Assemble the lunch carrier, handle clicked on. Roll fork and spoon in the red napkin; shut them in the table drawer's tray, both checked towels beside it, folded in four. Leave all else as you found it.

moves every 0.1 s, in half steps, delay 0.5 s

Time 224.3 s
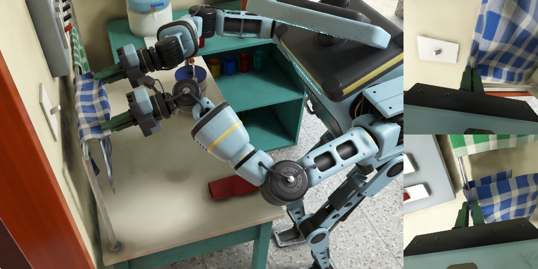C544 R416665471406521472520598506010e489669559 L430665422406521472520598507002e537686395

hold
hold
hold
hold
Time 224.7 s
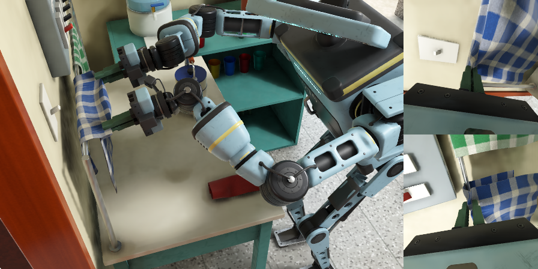C544 R416665472406521472520598506010e489669559 L431665422406521472520598507002e537686395

hold
hold
hold
hold
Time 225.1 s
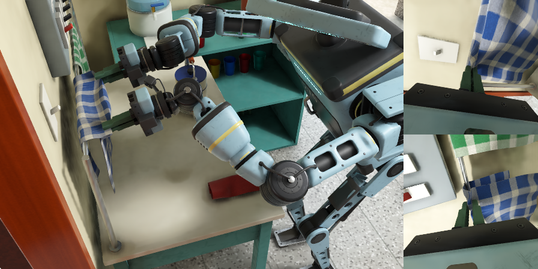C544 R416665472406521472520598506010e489669559 L431665422406521472520598507002e537686395

hold
hold
hold
hold
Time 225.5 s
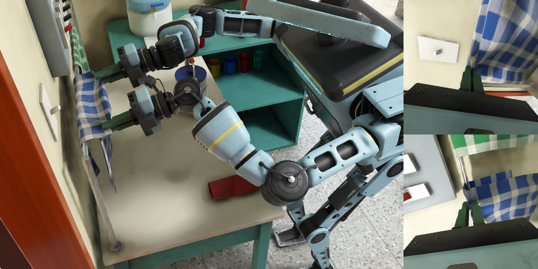C544 R416665472406521472520598506010e489669559 L431665422406521472520598507002e537686395

hold
hold
hold
hold
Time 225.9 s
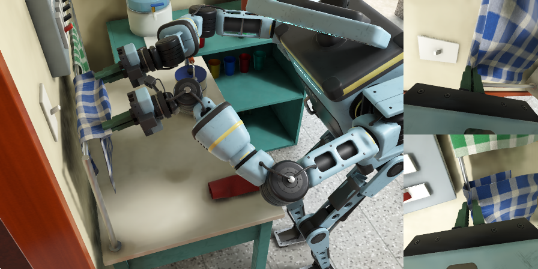C544 R416665472406521472520598506010e489669559 L431665422406521472520598507002e537686395

hold
hold
hold
hold
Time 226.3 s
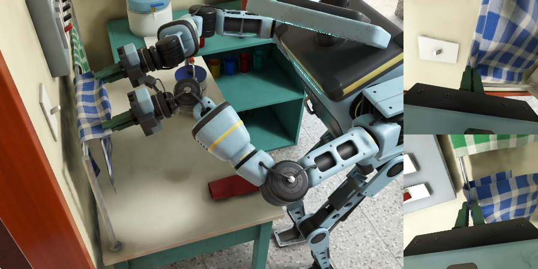C544 R416665472406521472520598506010e489669559 L431665422406521472520598507002e537686395

hold
hold
hold
hold
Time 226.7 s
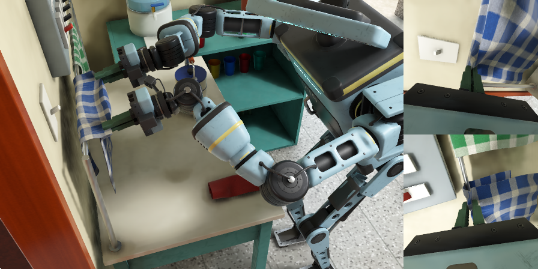C544 R416665472406521472520598506010e489669559 L431665422406521472520598507002e537686395

Re502476501
Re505454504
R502498501e509446505 Le500500500
Re510446501
Re512448502
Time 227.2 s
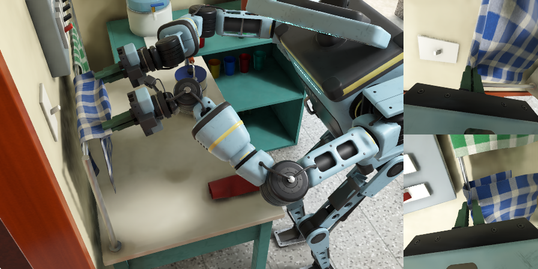C544 R416665472406521472520598506010e489669559 L431665422406521472520598507002e537686395

R501502498e514448496
Re516448495
Re517448491
Re521446487
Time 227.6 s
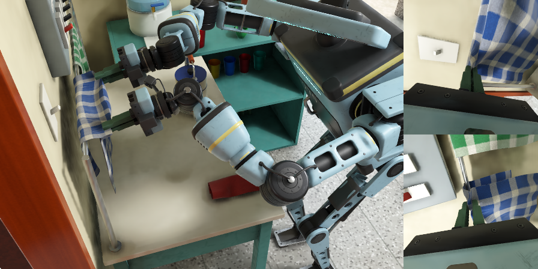C544 R417664472406521472520598506010e490661560 L431665422406521472520598507002e537686395

Re521450486
Re522454484
Re522456482
hold
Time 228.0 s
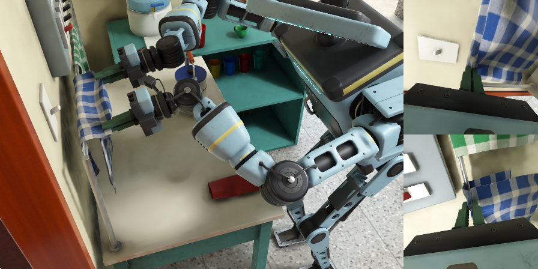C544 R416665472406521472520598506010e493650560 L431665422406521472520598507002e537686395

hold
hold
hold
hold
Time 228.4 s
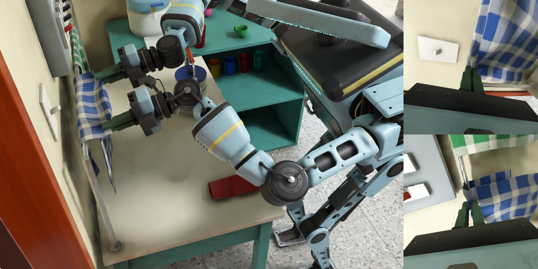C544 R416664472406521472520598506010e498639557 L431665422406521472520598507002e537686395

hold
hold
hold
R504508501501500498500 L506506502499500498500
R510516501502500494500e494510506 L512512502499498496500
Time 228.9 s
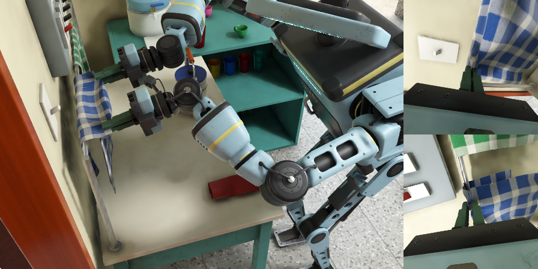C544 R416665472406521472520598506010e499636555 L431665422406521472520598507002e537686395

R516524503502500492500e490518512 L518522501500498494500
R520530502503500490500e493514510 L520530502503500490500
R521534500504500489500 L520534502504500489500
R519532500504500489500 L518532501504500489500
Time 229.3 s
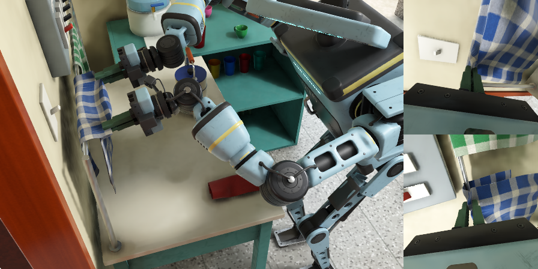C544 R417665472406521472520598506010e499636555 L431665422406521472520598507002e537686395

R516534501503500490500 L516536501504500489500
R515536500503500490500 L513536498503500490500
R511536497504500489500 L511534497503500490500
R512536495504500489500 L511536497504500489500
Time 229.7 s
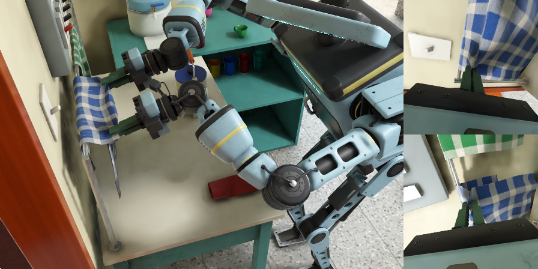C544 R420670472408526472525596508010e498639557 L435670422408526472525597507002e539688393

R512536495504500489500 L511538497504500489500
R509538497504500489500e499504491 L510538495504500489500
R509538497503500490500 L510538495503500490500
R510538495503500490500 L510538495503500490500
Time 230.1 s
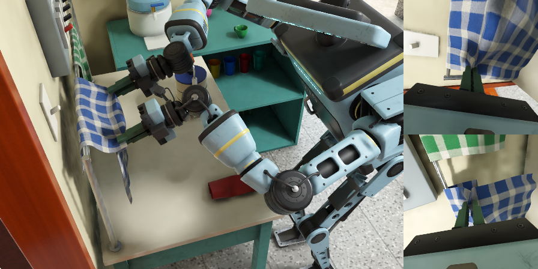C544 R423677472410534473533594510010e497640558 L438677422410534472532594509002e540691392

R510538495503500490500 L509538497504500489500
R509536497503500490500 L509536497504500489500
R509538497503500490500 L507538496503500490500
R507536496503500490500 L507536496503500490500
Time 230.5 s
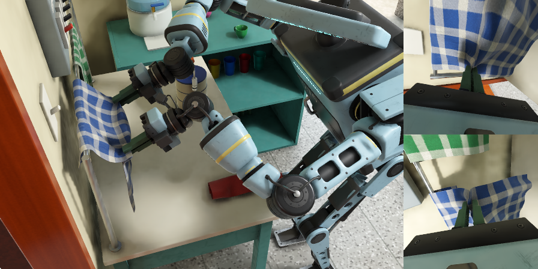C544 R426686471414543474541590512010e497641556 L441686421414543473541590512002e541694390

R506530495502500492500 L507530498502500492500
R503520497502500494500 L505520497502500494500
R502510499 L502512499
hold
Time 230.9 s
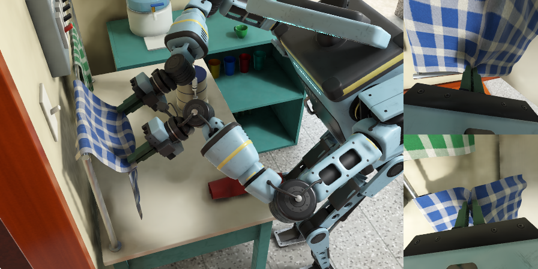C544 R428694470417550475548587514010e495644554 L443694420417550474548587514002e543696389

hold
hold
hold
hold
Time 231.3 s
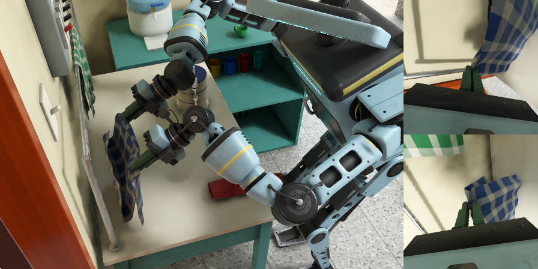C544 R429700469420554476552584516010e494646553 L444700420420554475552584515002e544699389

hold
hold
hold
hold
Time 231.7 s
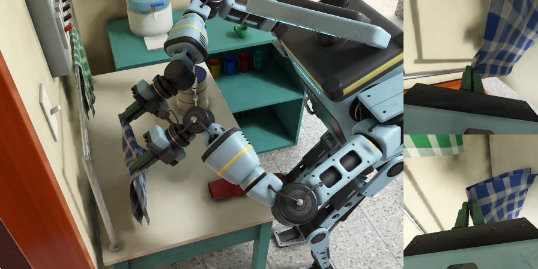C544 R429700469420554476552584516010e494646553 L444700420420554475552584515002e544699389

hold
hold
hold
hold
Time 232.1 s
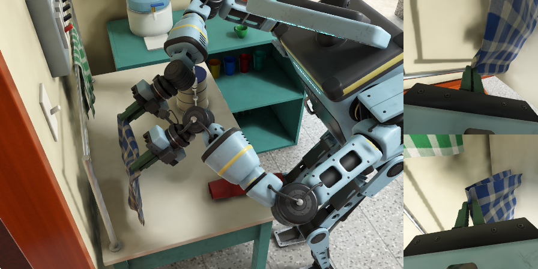C544 R429700469420554476552584516010e494646553 L444700420420554475552584515002e544699389

hold
hold
hold
hold
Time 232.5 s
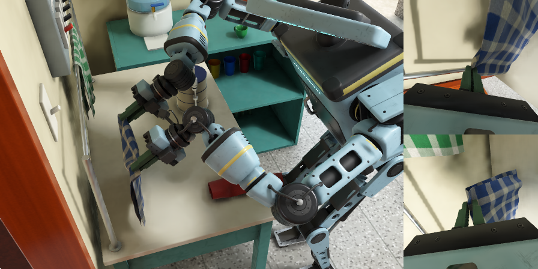C544 R429700469420554476552584516010e494646553 L444700420420554475552584515002e544699389

hold
hold
hold
hold
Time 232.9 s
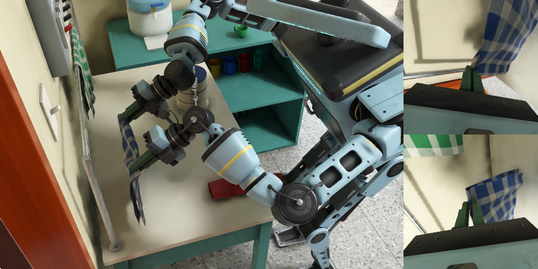C544 R429700469420554476552584516010e494646553 L444700420420554475552584515002e544699389

hold
hold
hold
hold
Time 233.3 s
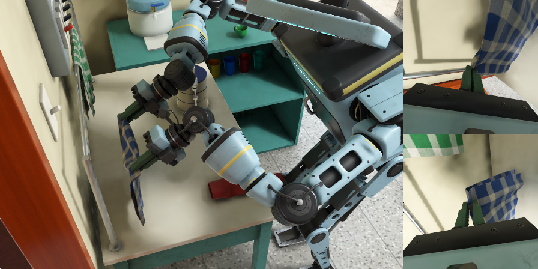C544 R429700469420554476552584516010e494646553 L444700420420554475552584515002e544699389

hold
hold
hold
hold
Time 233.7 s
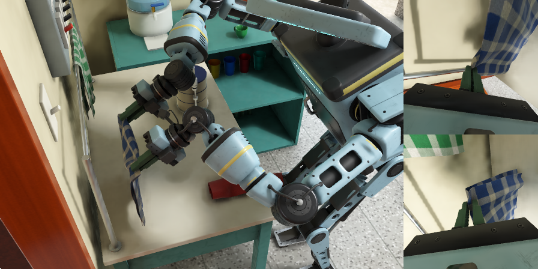C544 R429700469420554476552584516010e494646553 L444700420420554475552584515002e544699389

hold
hold
hold
hold
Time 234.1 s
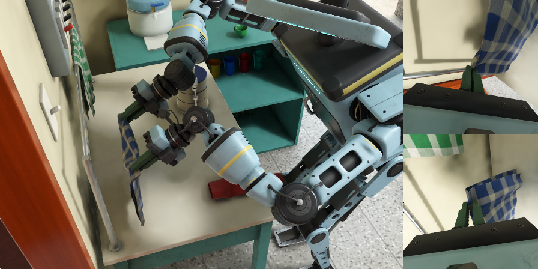C544 R429700469420554476552584516010e494646553 L444700420420554475552584515002e544699389

hold
hold
hold
hold
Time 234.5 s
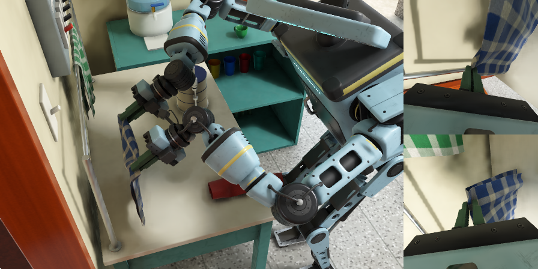C544 R429700469420554476552584516010e494646553 L444700420420554475552584515002e544699389

hold
R489500496 L489500496502500501500
R480502492e501500484 L479500494502500499500
R474504490501500498500 L473502492
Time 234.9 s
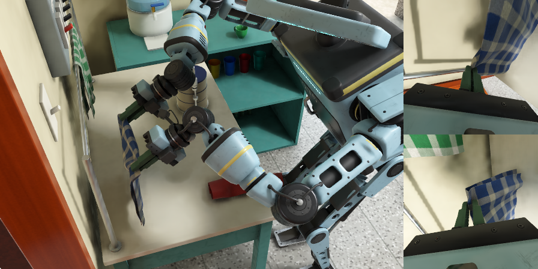C544 R429700469420554476552584516010e494646553 L444700420420554475552584515002e544699389

R471506491501500496500 L471506491501502496500
R477520493502500494500 L477520493502500494500
R487532496502500492500 L487530496502500494500
R500536500502500492500 L500536500502500492500
